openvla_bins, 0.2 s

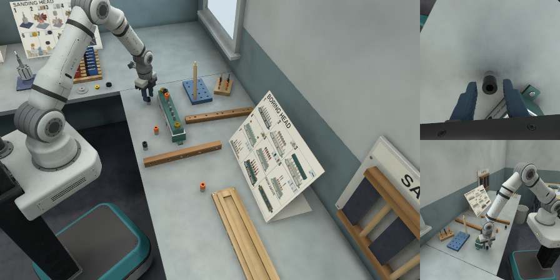R -305 -215 1504, -4 68 73, 49 -62 61, 35. Base. Camera 1019, 4 -68 -73

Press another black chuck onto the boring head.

128 136 137 128 128 128 81 128 128 128
